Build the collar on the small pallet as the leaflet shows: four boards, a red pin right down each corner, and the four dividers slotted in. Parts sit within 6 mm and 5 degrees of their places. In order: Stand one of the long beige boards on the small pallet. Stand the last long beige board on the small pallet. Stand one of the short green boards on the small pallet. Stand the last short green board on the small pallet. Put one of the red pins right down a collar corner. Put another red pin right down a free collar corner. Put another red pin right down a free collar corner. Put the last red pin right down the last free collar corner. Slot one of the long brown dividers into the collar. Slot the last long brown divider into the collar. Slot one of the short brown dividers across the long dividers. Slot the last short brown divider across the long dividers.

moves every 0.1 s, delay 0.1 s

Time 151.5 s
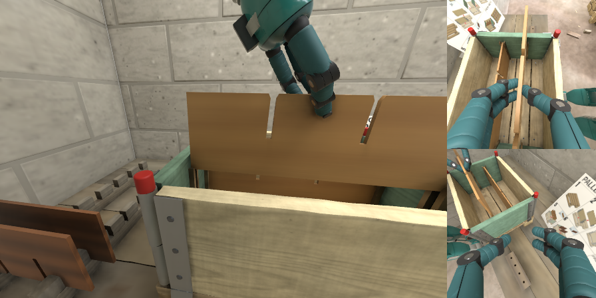C520 R614496294449575542563500577034t500474645i512525647m488525647e631440197 L530505299559581498487507401000t500507644i512490646m488490646e422460289 E503520

L499519500
L500523499
L500524500
L500526500
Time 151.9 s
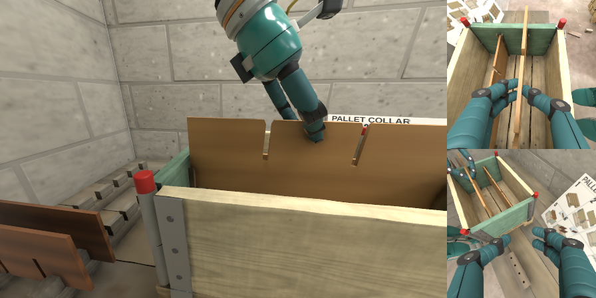C520 R614496294449575542563500577034t500474645i512525647m488525647e631440197 L530515299559581498488507401000t500507644i512490646m488490646e421465289 E503520

L500525499
L500525499
L499525500
L500522500e501510501
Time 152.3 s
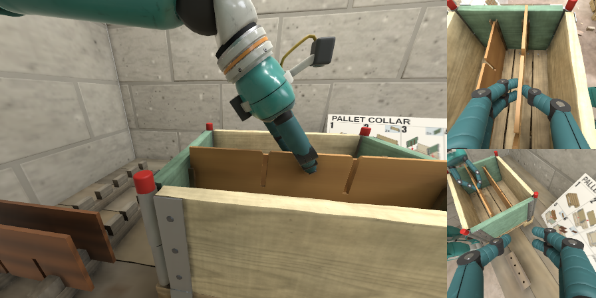C520 R614496294449575542563500577034t500474645i512525647m488525647e631440197 L530526299559581498488507401000t500507644i512490646m488490646e421472290 E503520

L500519500e501507501
L500514500
L500509500
hold
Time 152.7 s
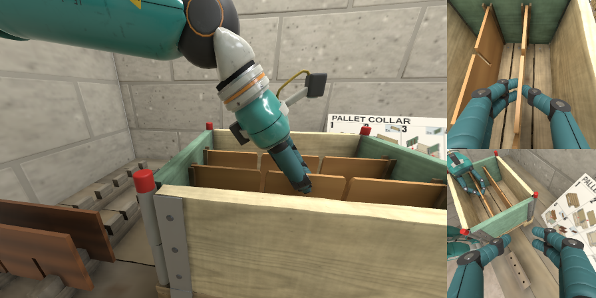C520 R614496294449575542563500577034t500474645i512525647m488525647e630439197 L530532299559581498488507401000t500507644i512490646m488490646e422474290 E503520

hold
L499500500
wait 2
L500500500
Lt500485493i500514494m500514494
Lt500500501i500501500m500501500
Lt500501500i500499500m500499500
Lt500502499i500497499m500498499
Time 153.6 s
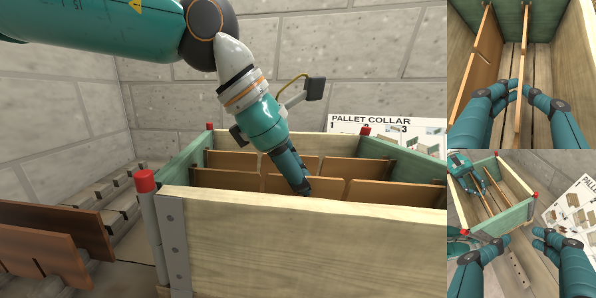C520 R614496294449575542563500577034t500474645i512525647m488525647e631439198 L529533299559581498488507401003t500509646i512489647m488489647e422474290 E503520

Lt500503499i500497499m500497499
Lt500509500i500492500m500492500
Lt500512500i500491500m500490500
L500500500t500509501i500495501m500494501
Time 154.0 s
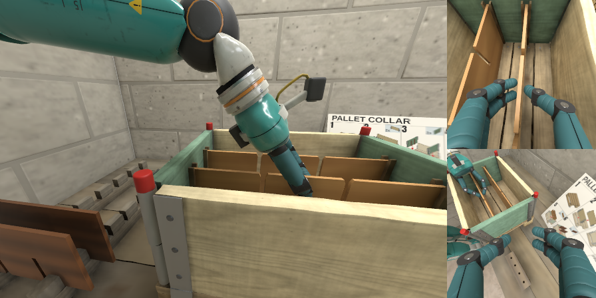C520 R614496294449575542563500577034t500474645i512525647m488525647e630439198 L530533299559581498488507401018t500517645i512482646m488482646e422474290 E503520

hold
hold
L500496500
L500488500
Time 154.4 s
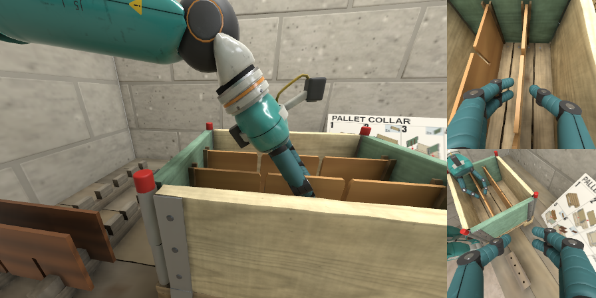C520 R614496294449575542563500577034t500474645i512525647m488525647e630439197 L530532299559581498488507401024t500521646i512480647m488479647e422474290 E503520

L500477500
L500468500
L496461502500497500500
L489458504500491500500
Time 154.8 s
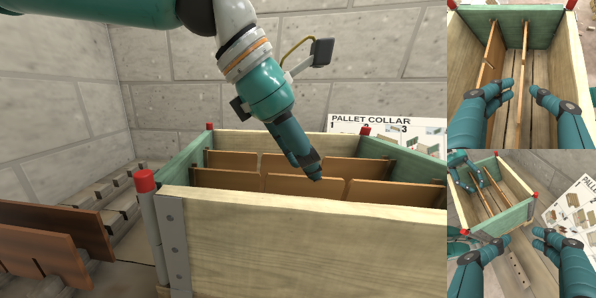C520 R614496294449575542563500577034t500474645i512525647m488525647e630439197 L529519300559581500489507401024t500521646i512480647m488479647e420467290 E503520

L481466506499484499500
L473483508499477499500e475478489
L469495510499474499500e474483488
L468498510499473499500
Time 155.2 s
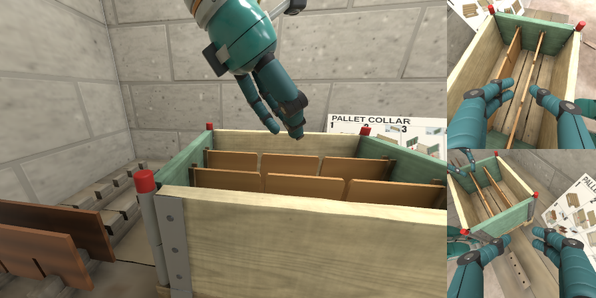C520 R614496294449575542563500577034t500474645i512525647m488525647e631439197 L518510304557580517521506402024t500521646i512480647m488479647e410457285 E503520

L468499510499473499500
L468499511500473499500
L468499511500472499500
L469499510499472499500
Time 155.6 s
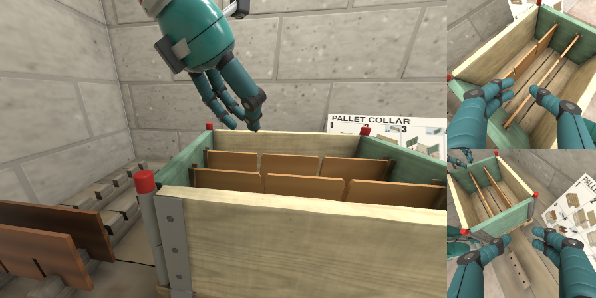C520 R614496294449575542563500577034t500474645i512525647m488525647e631439197 L504509309547579538558505419024t500521646i512480647m488479647e402455281 E503520

L469499510499472499500
L469499511499473500500e494494495
L469498511499473500500e496493496
L469498511499473499500e497495497
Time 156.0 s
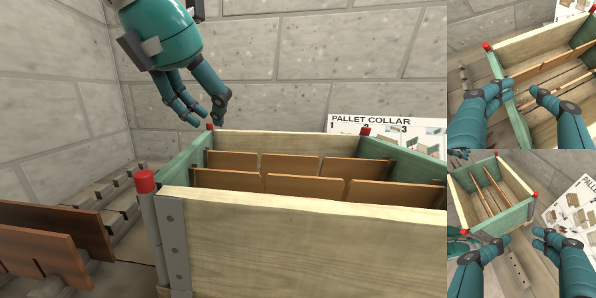C520 R614496294449575542563500577034t500474645i512525647m488525647e631439197 L489509314529580553586503449024t500521646i512480647m488479647e399453279 E503520

L469499511499473499500e498497498
L470499510499473499500e500497499
L469499509500472500500
L468502507499472500500
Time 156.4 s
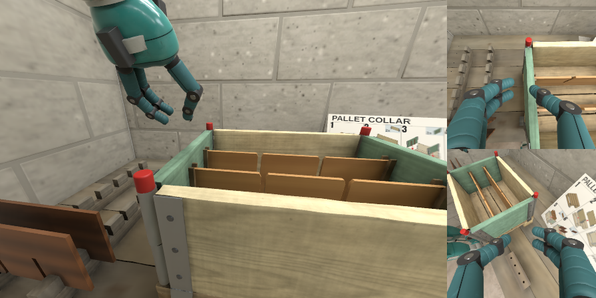C520 R614496294449575542563500577034t500474645i512525647m488525647e630439197 L475508319506580559599501488024t500521646i512480647m488479647e398452278 E503520

L468503503499473499500
L466505499499473499500
L466507496499473500500
L466509493499473500500
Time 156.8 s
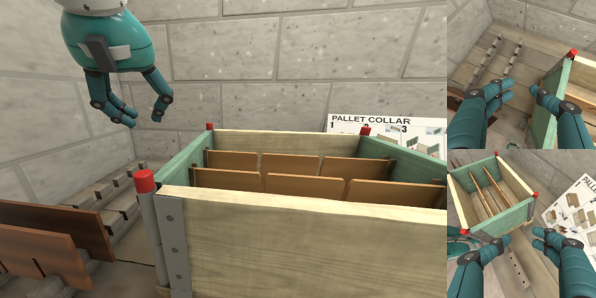C520 R614496294449575542563500577034t500474645i512525647m488525647e630439197 L460510319483581556596500529024t500521646i512480647m488479647e396453277 E503520

L465511490499473499500
L464512486499473499500e491502494
L463514482499473499500
L463515480499473499500
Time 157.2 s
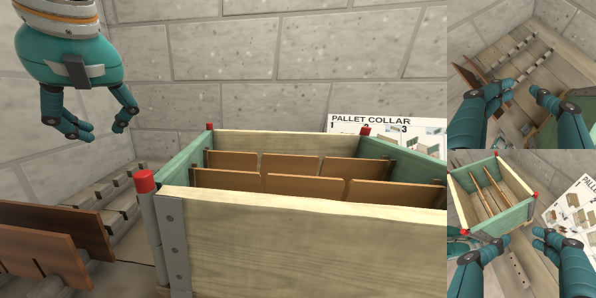C520 R614496294449575542563500577034t500474645i512525647m488525647e631439197 L443516313464582544576499565024t500521646i512480647m488479647e392455275 E503520

L462517478499473499500
L462517477499473499500
L461519477498473499500
L462522478498474499500
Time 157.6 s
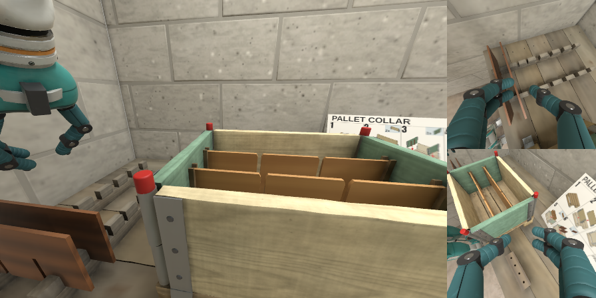C520 R614496294449575542563500577034t500474645i512525647m488525647e631439197 L426524302451584524543499590024t500521646i512480647m488479647e384459269 E503520

L468524481499478499500
L477526486499484500500
L485523491499489500500e495507496
L492517495500494500500
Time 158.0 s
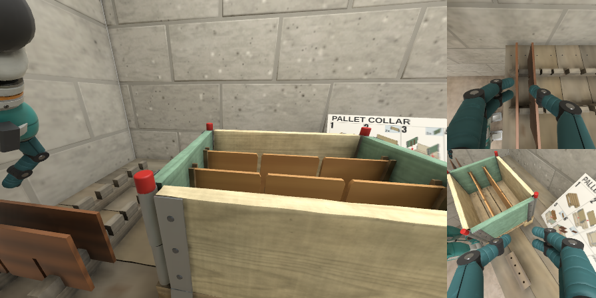C520 R614496294449575542563500577034t500474645i512525647m488525647e631439197 L415535295448585509518501598024t500521646i512480647m488479647e379463265 E503520

L497509498500497500500
L499505499500499500500
hold
hold
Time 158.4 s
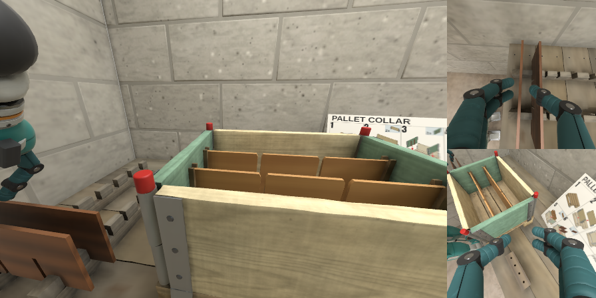C520 R614496294449575542563500577034t500474645i512525647m488525647e631439197 L414537295447585508516500599024t500521646i512480647m488479647e379464265 E503520

L500500500
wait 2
L500511498500500499500t500494500i500506500m500506500
L500522497
L500527499500500499500t500494500i500506500m500506500
L500526500t500494500i500506500m500506500
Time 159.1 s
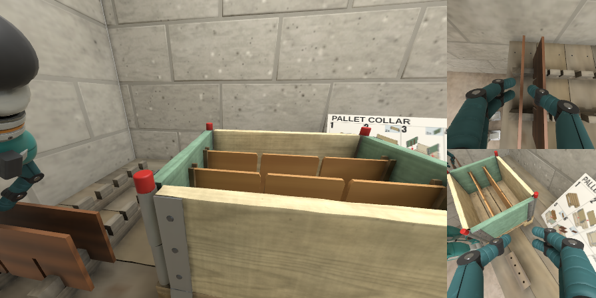C520 R614496294449575542563500577034t500474645i512525647m488525647e631439198 L414544294448585508516500599015t500516646i512485647m488484647e379468265 E503520

L500518500t500494500i500506500m500506500
L500509500t500494500i500506500m500506500
Lt500494500i500506500m500506500
Lt500499499i500502499m500504499
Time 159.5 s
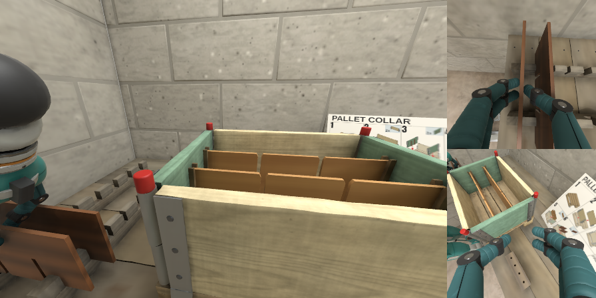C520 R614496294449575542563500577034t500474645i512525647m488525647e631439197 L414550294448585508515500599003t500511646i512490647m488490647e380471266 E503520

Lt500487493i500511495m500510495
L500501500t500475484i500520489m500519489
Lt500467477i500526485m500525485
L500498500t500468479
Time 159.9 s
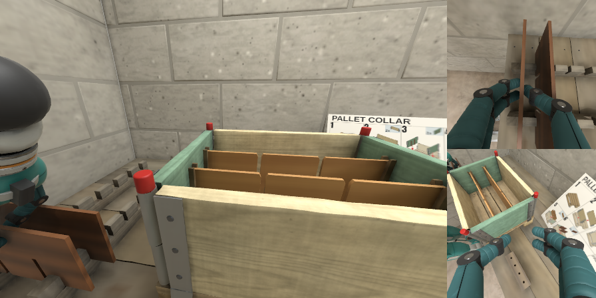C520 R614496294449575542563500577034t500474645i512525647m488525647e631439197 L414550294449585508516500599000t500509645i512492646m488492646e380471266 E503520

L501492500499500500500
L501483501498499500500t500469480
L500474501497498501500
L500467500496498501500
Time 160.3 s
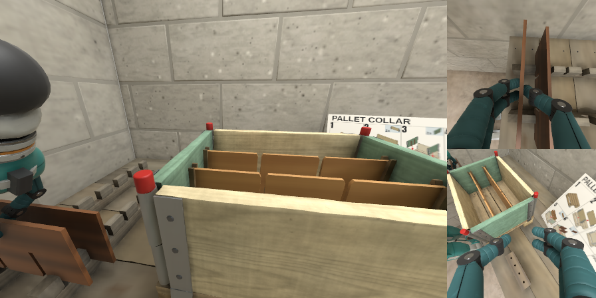C520 R614496294449575542563500577034t500474645i512525647m488525647e631439197 L414544294448585505514503599000t500508645i512492646m488492646e379468266 E503520

L500459500e499477496
L500453500e498474493
L500449500e499469491
L501448503e502466492
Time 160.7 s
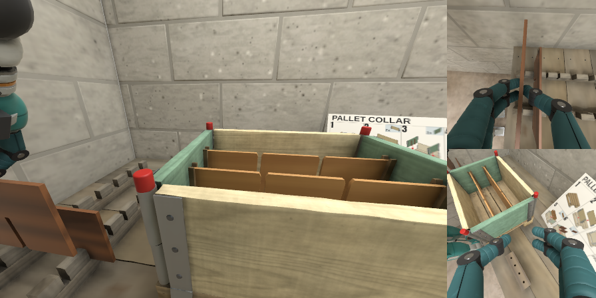C520 R614496294449575542563500577034t500474645i512525647m488525647e630439197 L414523294448585503514505599000t500508645i512492646m488492646e378456262 E503520

L505452511500505501500e507467496
L510456520499511501500e511469500
L514459528499516500500e514473503
L516463531500518500500e514480505
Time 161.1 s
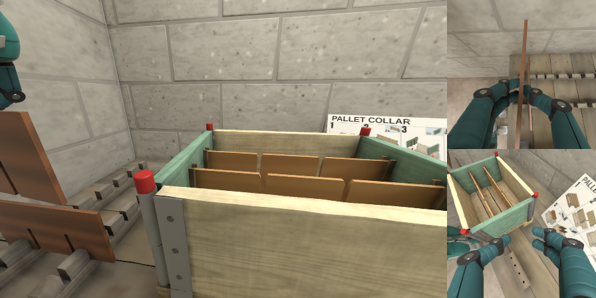C520 R614496294449575542563500577034t500474645i512525647m488525647e631439198 L418504302449585510528505596000t500508645i512492646m488492646e383443262 E503520

L519464531500519500500e516479505
L524466529500519500500e517480506
L534474521500519500500e522486512
L544483513500519500500e524490515
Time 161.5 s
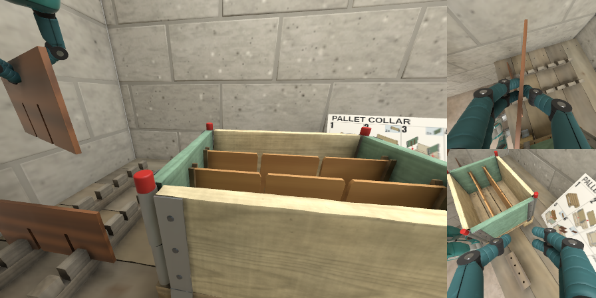C520 R614496294449575542563500577034t500474645i512525647m488525647e631439198 L430490314454586524554506584000t500508645i512492646m488492646e391435265 E503520

L549491504500517500500e526492516
L551497498500515500500e529493517
L552500496500514499500
L552500496499514499500
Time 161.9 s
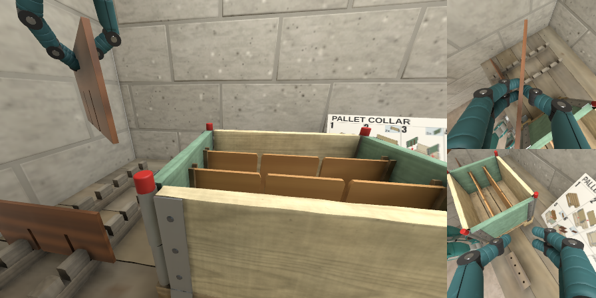C520 R614496294449575542563500577034t500474645i512525647m488525647e631439198 L452488315461586534573506568000t500508645i512492646m488492646e403432273 E503520

L552499496499514499500
L552499496499514500500
L552499496500514500500
L551500496500514499500e536496509
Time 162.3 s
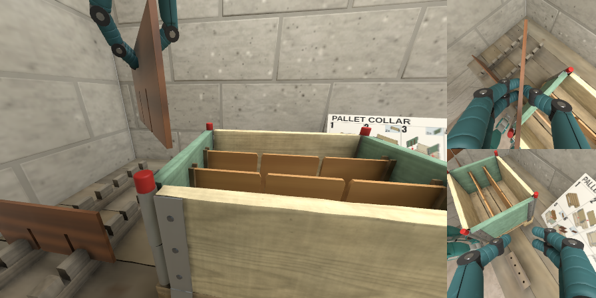C520 R614496294449575542563500577034t500474645i512525647m488525647e631439197 L475487313469586540586507551000t500508645i512492646m488492646e419431279 E503520

L552500497499514499500e536497507
L551499497499514499500e537499506
L551498496499514499500
L552501496499515499500
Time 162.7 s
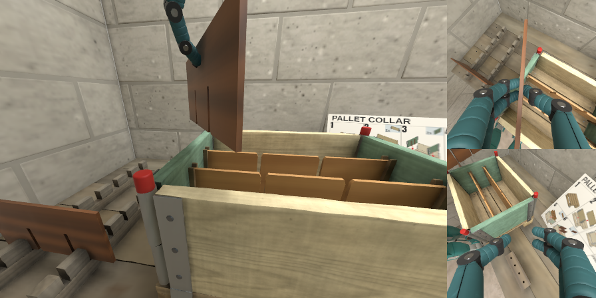C520 R614496294449575542563500577034t500474645i512525647m488525647e630439198 L498487311479587544594507532000t500508645i512492646m488492646e436431282 E503520

L552499496500515499500
L552499496500514499500
L551500496500514500500
L551500497499514500500
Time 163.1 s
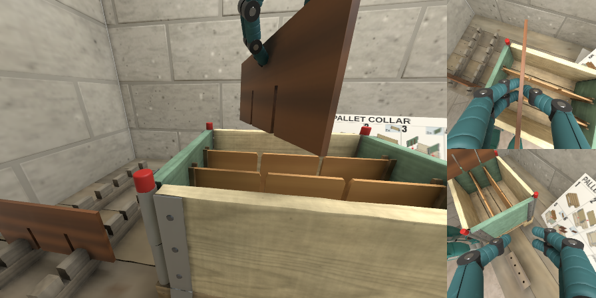C520 R614496294449575542563500577034t500474645i512525647m488525647e630439197 L521487310489587547599506511000t500508645i512492646m488492646e453432281 E503520

L549499497499514499500
L546499497500513499500
L537500497500510499500
L528502498500508499500
